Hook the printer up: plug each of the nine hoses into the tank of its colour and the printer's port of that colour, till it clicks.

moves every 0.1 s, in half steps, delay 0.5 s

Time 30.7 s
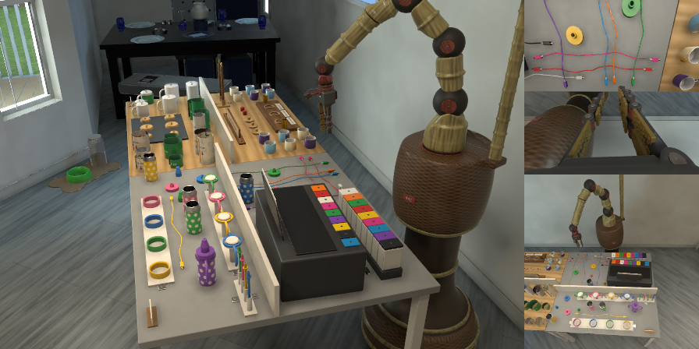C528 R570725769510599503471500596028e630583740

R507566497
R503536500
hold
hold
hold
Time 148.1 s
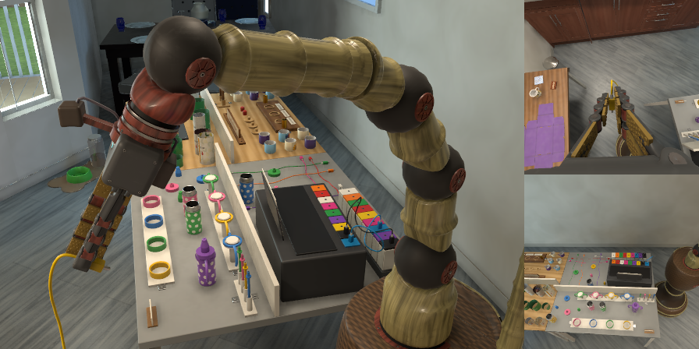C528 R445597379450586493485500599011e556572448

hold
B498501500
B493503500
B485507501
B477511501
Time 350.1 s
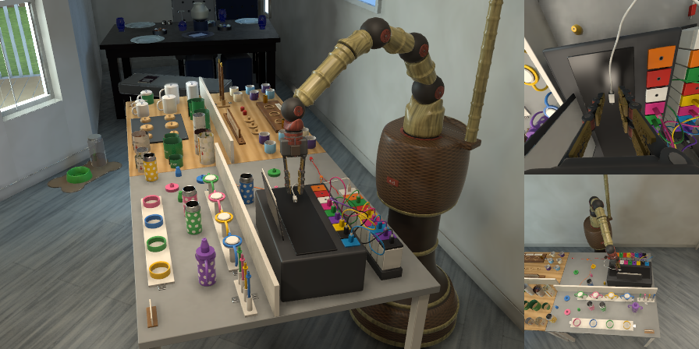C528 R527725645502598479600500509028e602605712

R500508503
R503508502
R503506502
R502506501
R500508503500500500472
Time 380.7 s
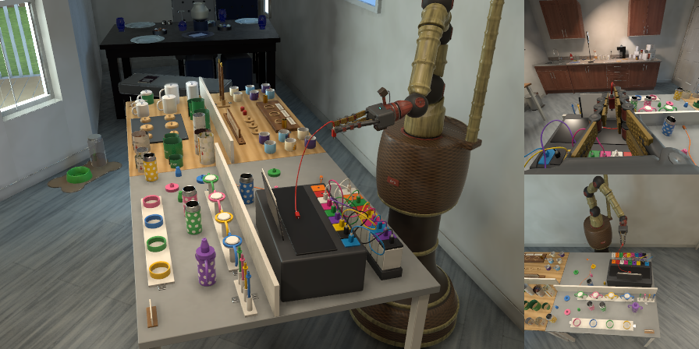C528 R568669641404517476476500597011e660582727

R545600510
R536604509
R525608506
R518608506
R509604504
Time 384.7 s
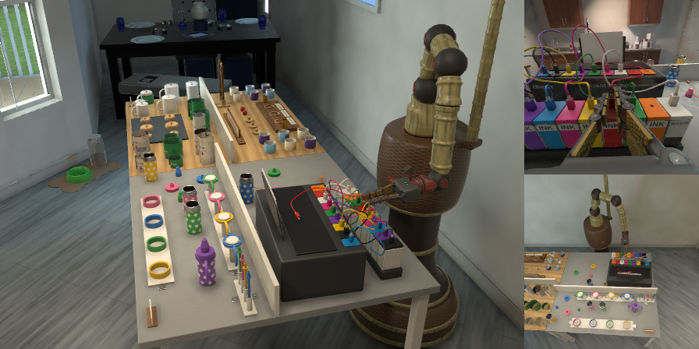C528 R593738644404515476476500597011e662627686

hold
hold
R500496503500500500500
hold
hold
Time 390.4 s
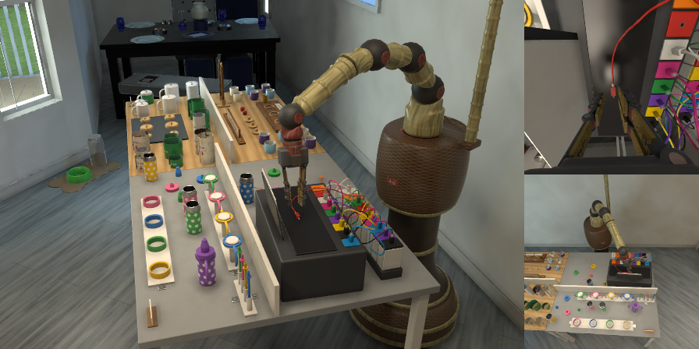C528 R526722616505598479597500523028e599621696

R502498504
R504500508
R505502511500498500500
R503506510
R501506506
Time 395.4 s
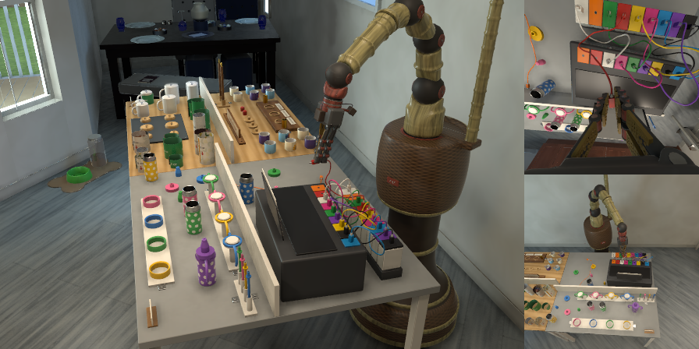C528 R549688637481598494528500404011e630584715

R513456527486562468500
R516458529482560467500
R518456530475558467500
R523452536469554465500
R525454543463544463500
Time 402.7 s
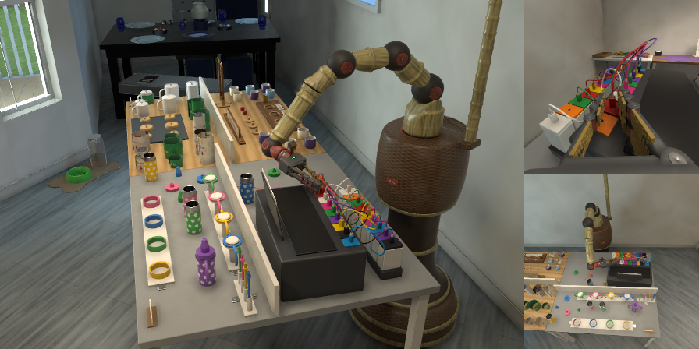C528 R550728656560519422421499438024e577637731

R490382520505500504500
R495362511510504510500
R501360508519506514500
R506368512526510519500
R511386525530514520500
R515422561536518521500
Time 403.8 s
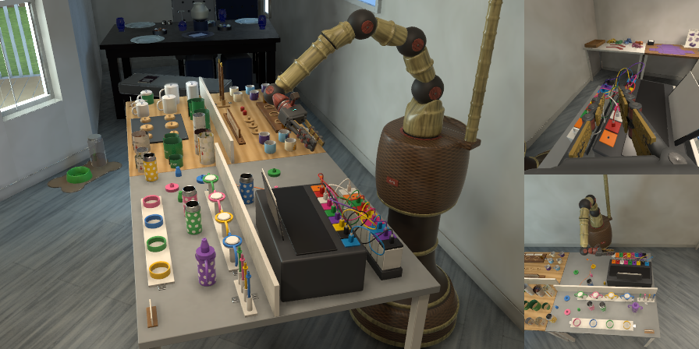C528 R547684666547544423415498447028e603593742

R525590598554522517500
R527590599554522514500
R525590598556524511500
R525590598557524510500
R524592596556524508500
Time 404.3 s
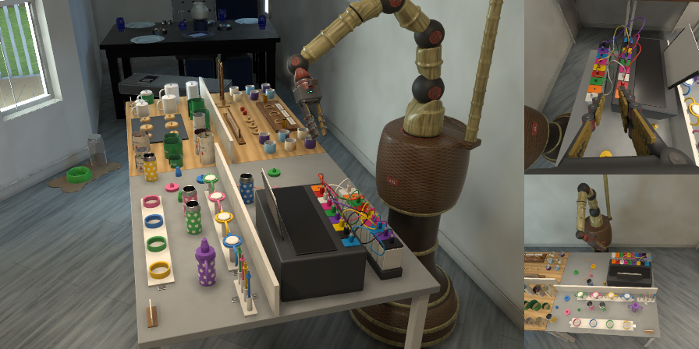C528 R553693692520579442406498466028e626579750

R522594595555524506500
R521596597549520504500
R519598596540516502500
R522602595527512500500
R520604591517506500500
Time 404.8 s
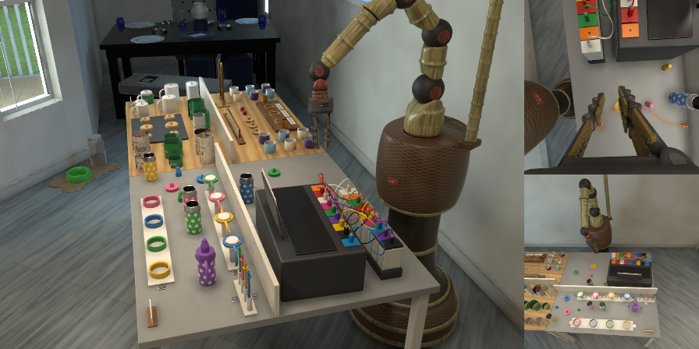C528 R558716717502598482401499487028e632578748

R518604577
R515600558
R510588534
R507574515
R505544504
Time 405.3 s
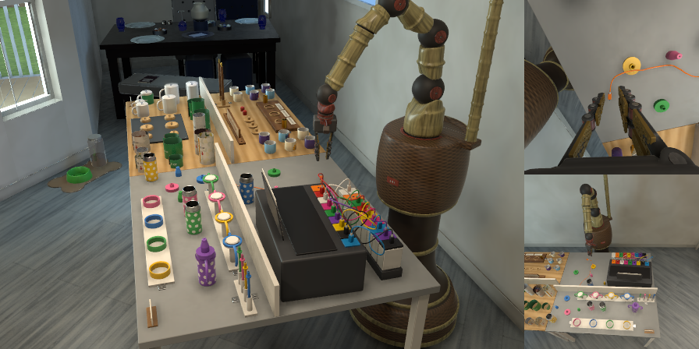C528 R563744744499599516400499502028e619588746

hold
hold
R504496501500502500500
hold
R500498500500500500500
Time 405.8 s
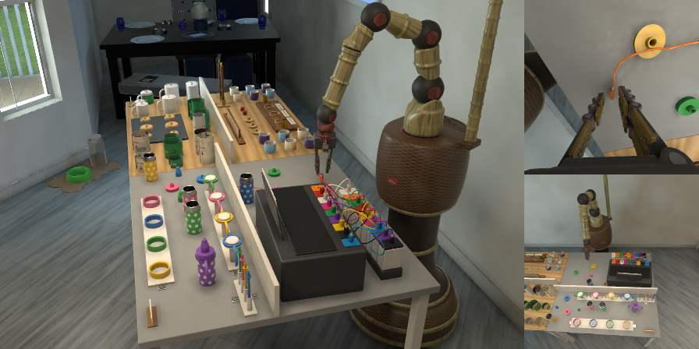C528 R564764752500599517400499502028e607601748

R500498500500500500500
R500502500500504500500
R499504502500508500500
R497506500501510498500
R497506500501510498500
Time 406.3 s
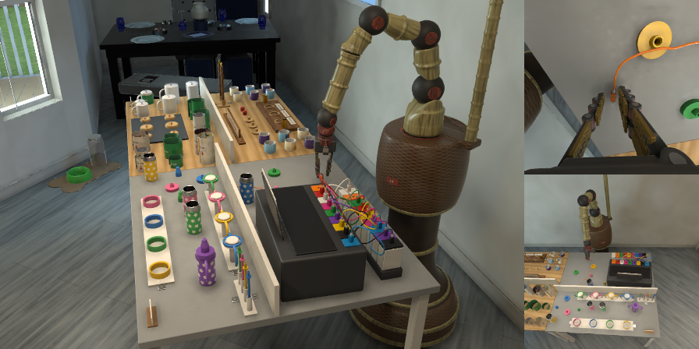C528 R564765752500598517400499503028e607601748

R498508499500506500500
R500508500
R504508501
R503508500
R503508500
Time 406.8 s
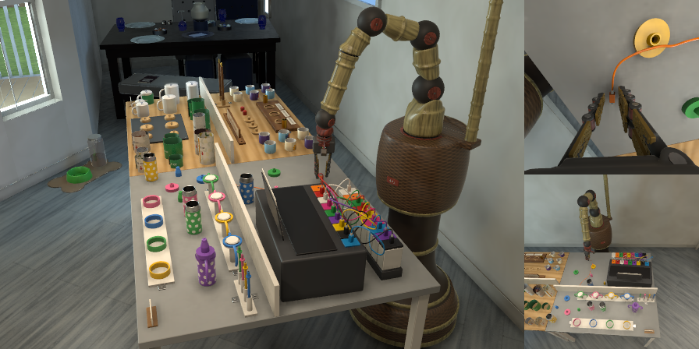C528 R563766752501598518400500508028e605603747

R503508500
R503506500
R503506500
R502506501
R503508500
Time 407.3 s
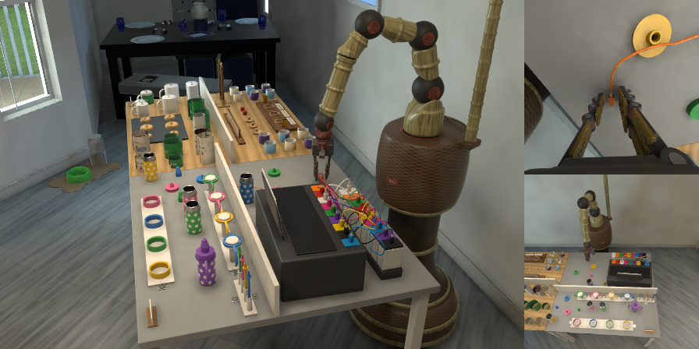C528 R563770752502598518400500510028e603605747

R504496501500500500472
hold
hold
hold
hold
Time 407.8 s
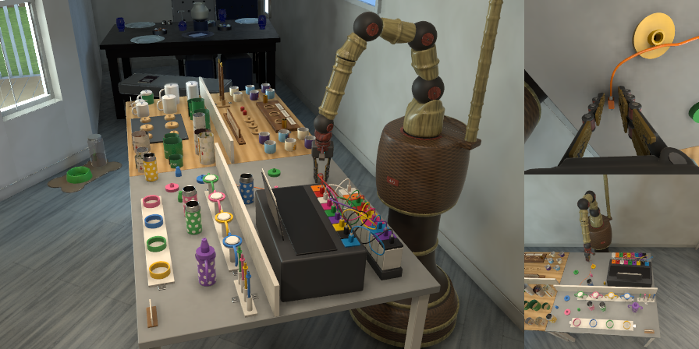C528 R563771752501598517400499510028e602607747

hold
R502498501
R502498501
hold
hold
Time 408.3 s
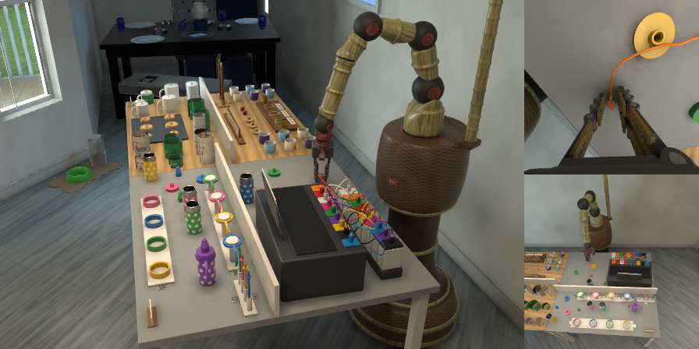C528 R563771752501598517400500510013e603606747

hold
R503486500
R500472500
R493446500
R484424501
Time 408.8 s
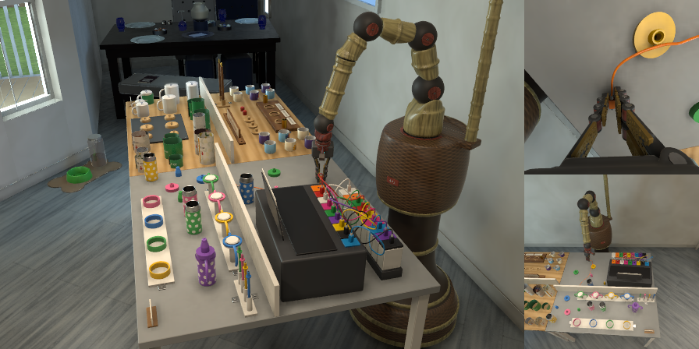C528 R563771753501598518400500510012e602606747

R470400500500498500500
R459386502501494498500
R449380505501482498500
R443380508501470498500
R439388510500456500500
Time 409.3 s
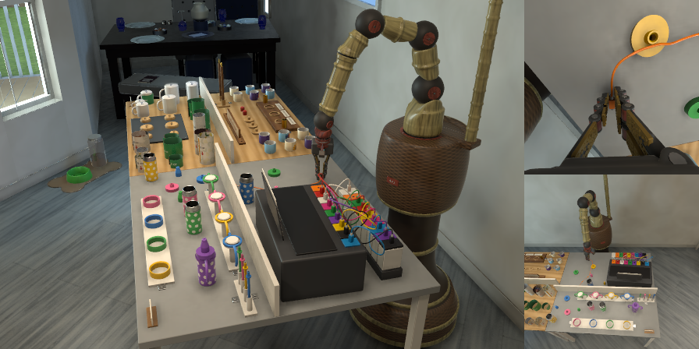C528 R562764753501598517400499510011e607600748

R437392511500444500500
R439400513501432498500
R440408511500430500500
R461440506500452500500
hold
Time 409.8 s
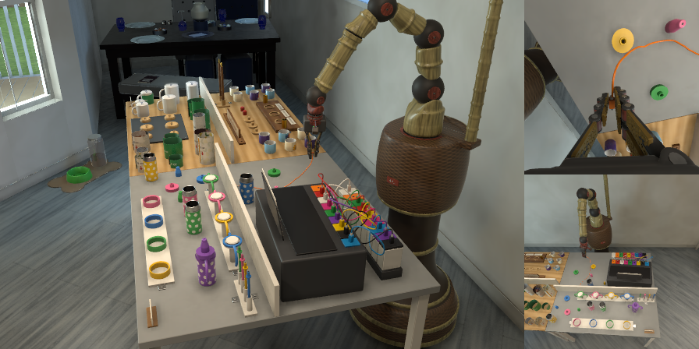C528 R548733754498598517401499489011e618586751

R503496500
hold
hold
hold
hold
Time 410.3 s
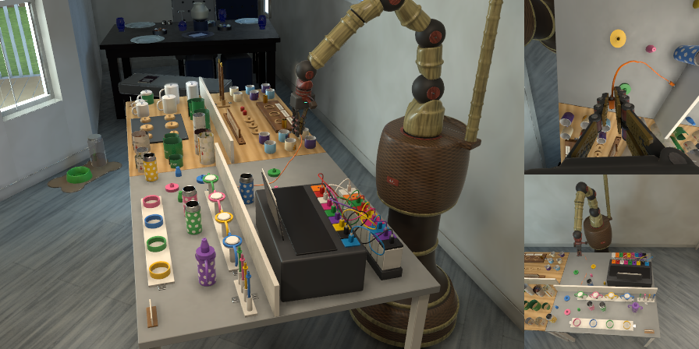C528 R536715756491599515415500448011e623580754

R504498501
hold
hold
hold
R477460501500466500500
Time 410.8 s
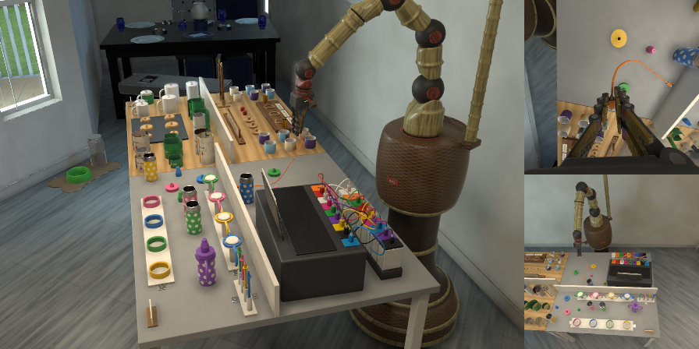C528 R536716756491598515415500448011e623580754

R450424501500434500500
R435402497500418500500
R438408494500418500500
R437410489500416500500
R440410484500416500500
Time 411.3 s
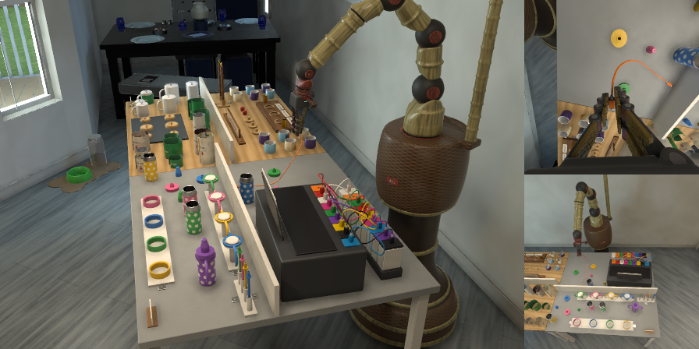C528 R535714756490598514419500441011e624579754

R446408478500416500500
R454406474500418500500
R466404473500418500500
R476404472499418502500
R484404474497416500500
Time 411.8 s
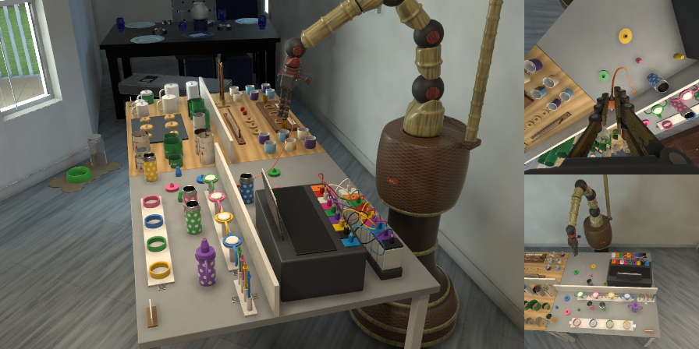C528 R518691754483599504479500402011e624576756

R493404475498418499500
R499404477501418498500
R506404478501418498500
R511406478501418498500
R516410477504418498500
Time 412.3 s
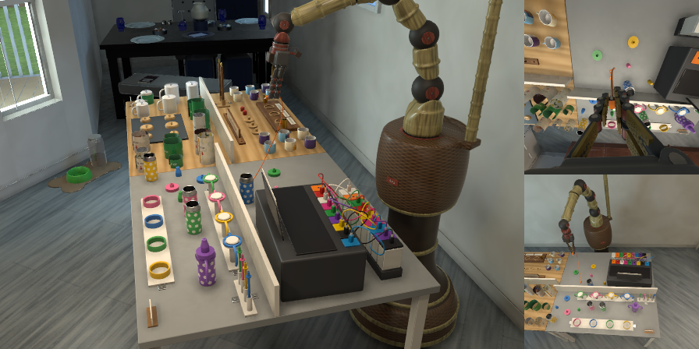C528 R509664746486598490556500417011e623575757

R520416475510418497500
R523422472514420498500
R525430469516420499500
R531436468519420501500
R534440467519420504500
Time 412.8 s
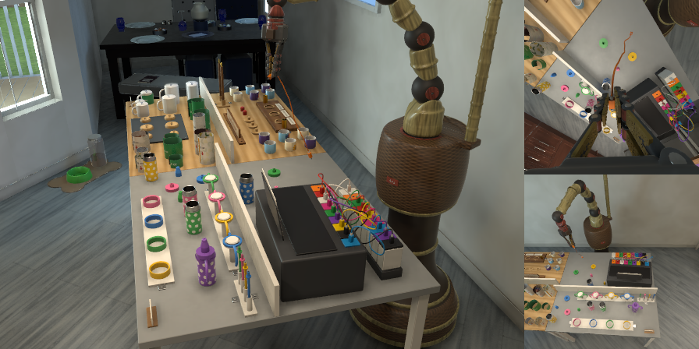C528 R510643741495599485595500469011e619575756

R536442467520422510500
R536448467521422512500
R537456465518422516500
R534462463515422516500
R530468462513420519500
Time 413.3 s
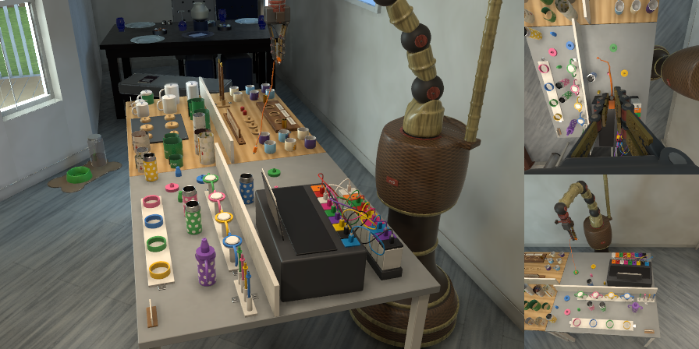C528 R517625733500600501589500545011e619574750

R528474458511422523500
R527480453507424525500
R525484442503430527500
R522492432502438528500
R520502415499450529500
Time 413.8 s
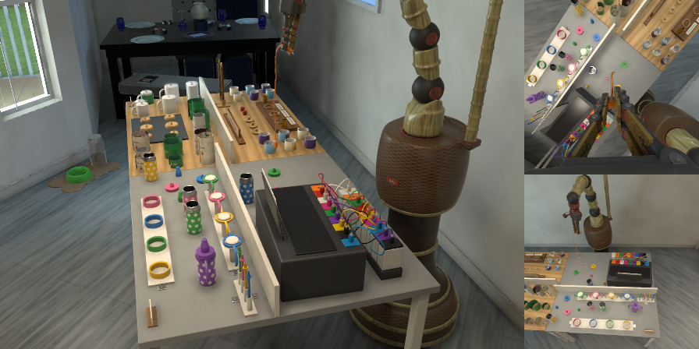C528 R525616723480597509539500592011e636567748

R519510400495460531500
R520516384494472532500
R522516370491484536500
R526518363490492537500
R526520358489496536500
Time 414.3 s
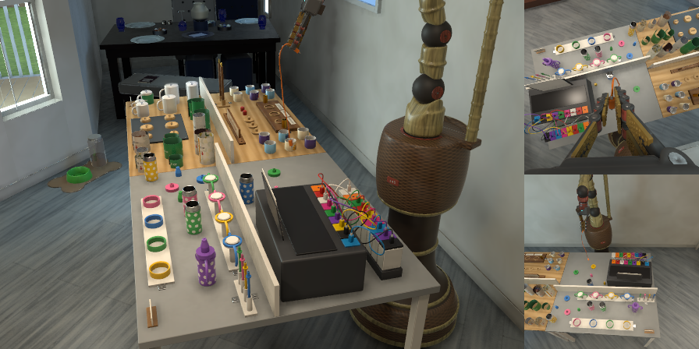C528 R530614709457590496489499599011e656563752

R524520362489498536500
R521518369489500536500
R520518381489500536500
R517518391487498535500
R517516406487498535500
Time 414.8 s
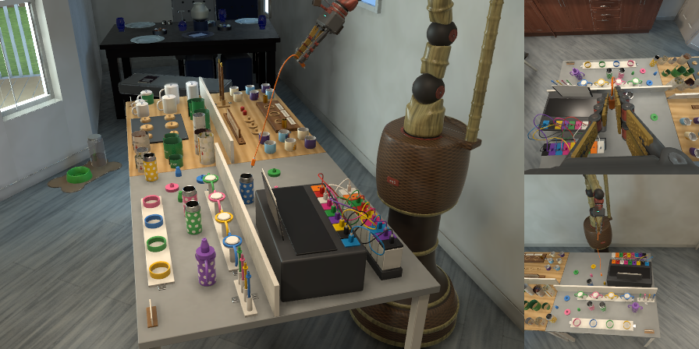C528 R537619672431570484476498597011e664564752

R514512416489498532500
R513508428490498527500
R509508440493500520500
R507506453495500514500
R504502464497500508500
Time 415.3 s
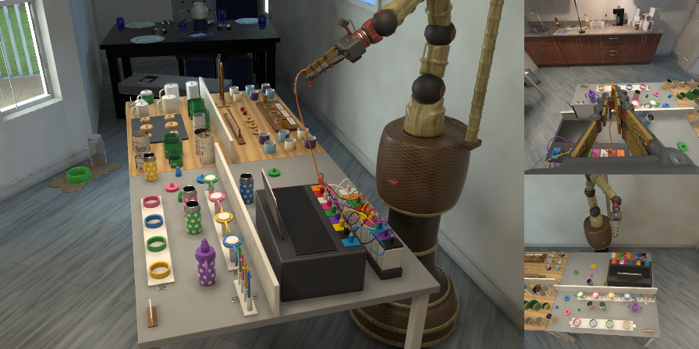C528 R542624643413544479476499597011e661568744

R502500480
R503498490
hold
hold
R500496503
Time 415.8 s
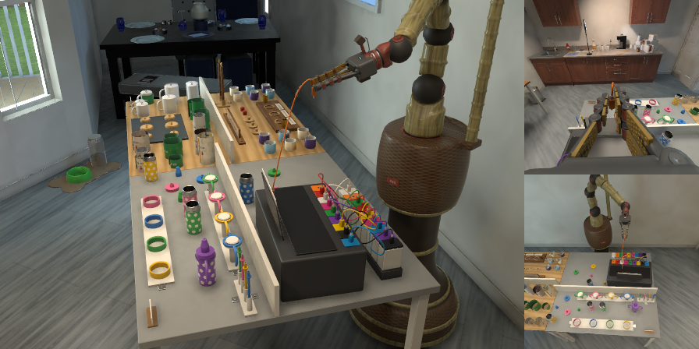C528 R544627629408532478476499597011e657574734

hold
hold
hold
R498496506
R497496508
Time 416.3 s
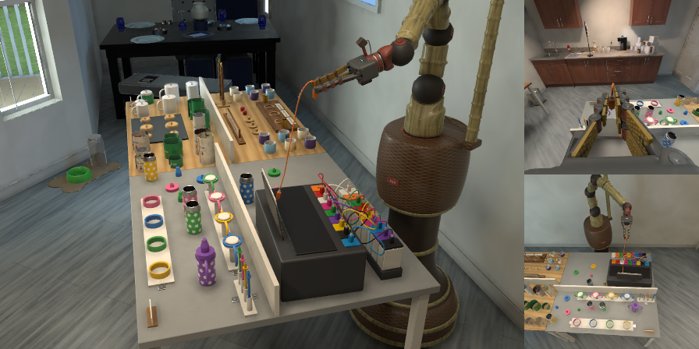C528 R544627628408532477476500597011e657574732

R497496508
hold
hold
R502496504
hold
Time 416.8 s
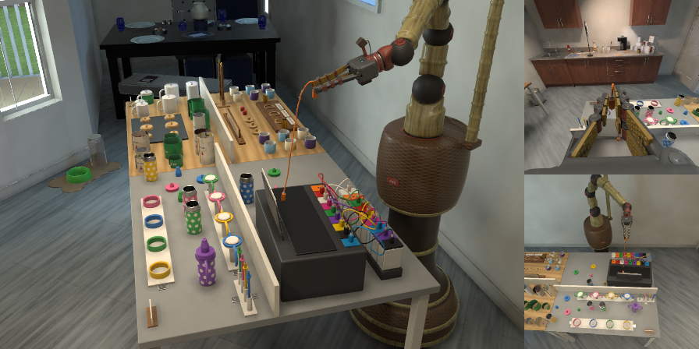C528 R543627628408532477476500597011e657574732

hold
hold
hold
hold
R500508503
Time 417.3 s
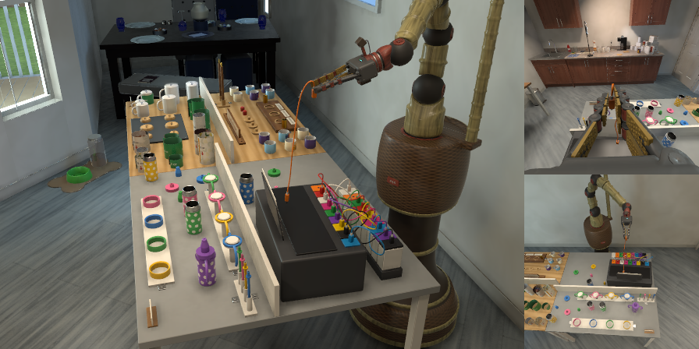C528 R543627629408532477476500597011e657574732

R502518504
R501520506
R499510504
R499506504
R502504504
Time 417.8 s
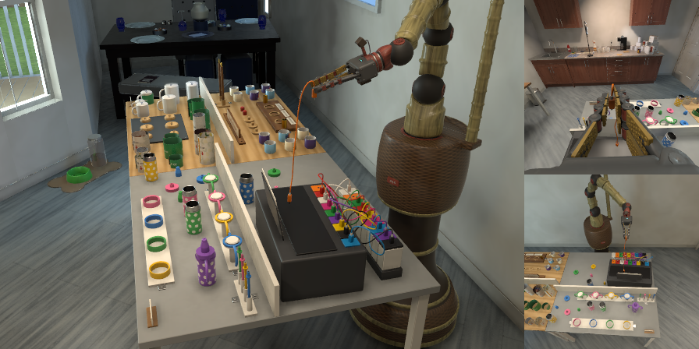C528 R543628629408532477476500597011e657574732

R502506504
R500506503
R499508504
R499506504
R501506506
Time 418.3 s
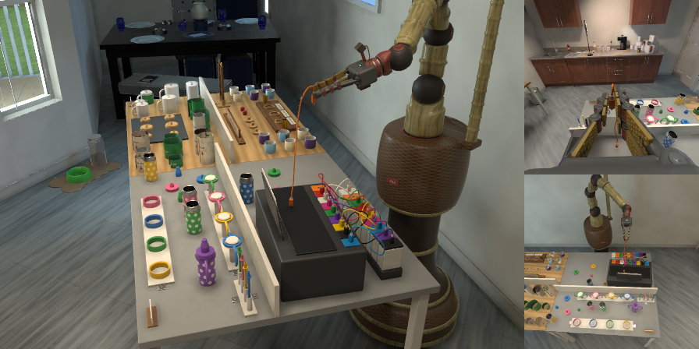C528 R543631629408531477476500597011e656575731

R502506504
R502506504
R500504507
R497506525
R494508550
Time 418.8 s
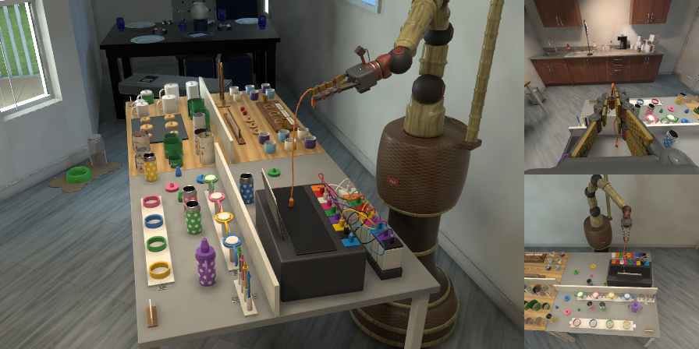C528 R543634629408532477476500597011e656576731

R492516579
R490526599
R490544602500500500500
R492560593
R497576579
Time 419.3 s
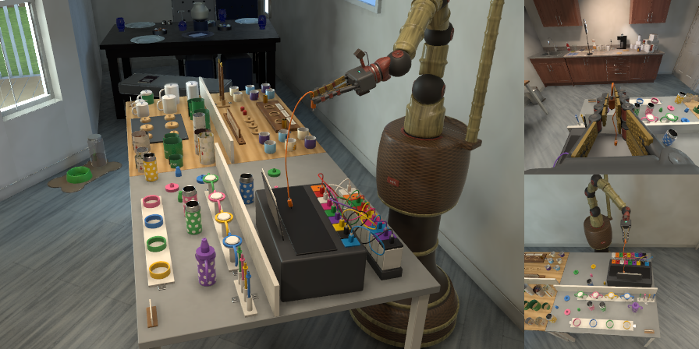C528 R543637633408531477476500597011e656576733

R508584567
R534582552
R562570537500500500500
R587552516
R600542501
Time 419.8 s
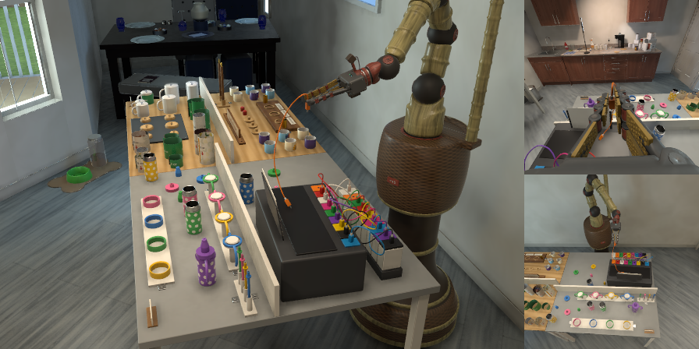C528 R540649656408531476475500597011e661577744

R599544493
R592556495
R582570503
R575578510
R565588513
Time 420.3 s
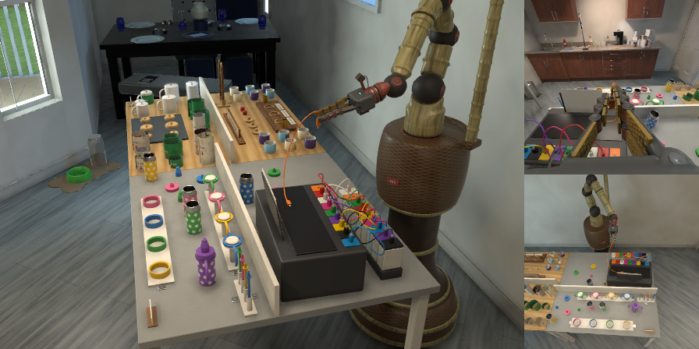C528 R557667663408531477475500597011e665581749

R556594511
R545600510
R534602507
R524606508
R517608507
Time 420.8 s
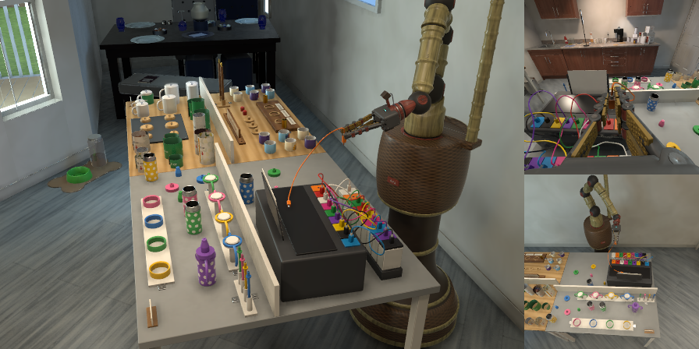C528 R578685663408531477476500597011e666585744

R510604507
R505596504
R503580502
R502560504
R501532506
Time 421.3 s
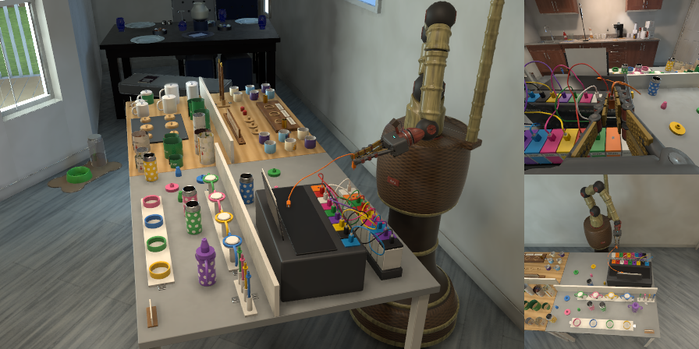C528 R586715665408531477476499597011e662598727

hold
R500498503
R500496503
hold
hold
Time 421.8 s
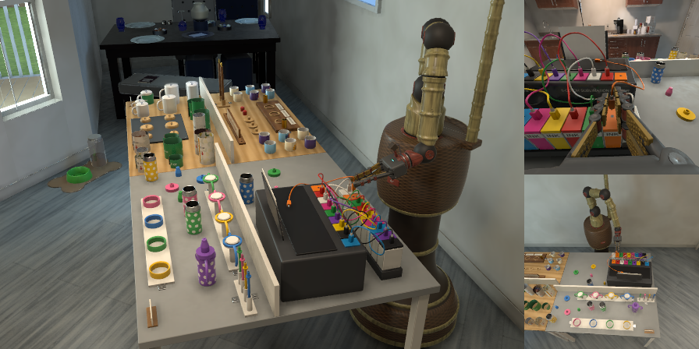C528 R586732665408531477476499597011e659612715

R502496501
R500496500
hold
hold
hold
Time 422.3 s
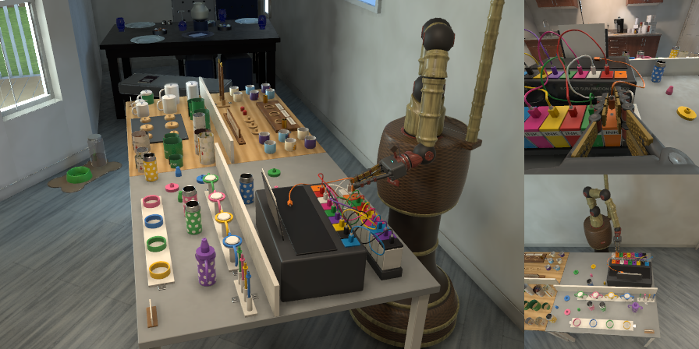C528 R586732665408531477476499597011e659612715

hold
hold
R504500505
R505502506
R504506505
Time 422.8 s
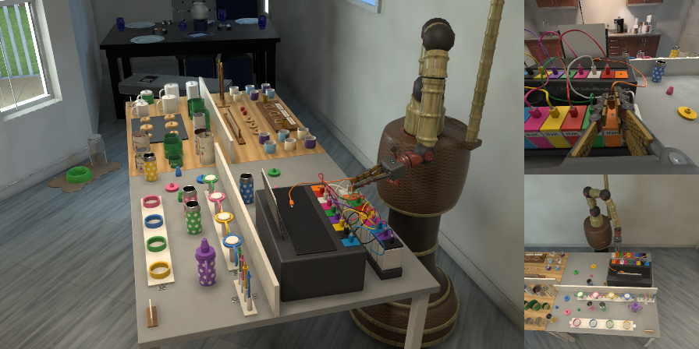C528 R586732665408531477476499597011e659612715

R500506503
R500508503
R500508503
R500508503
R500506503
R500508503
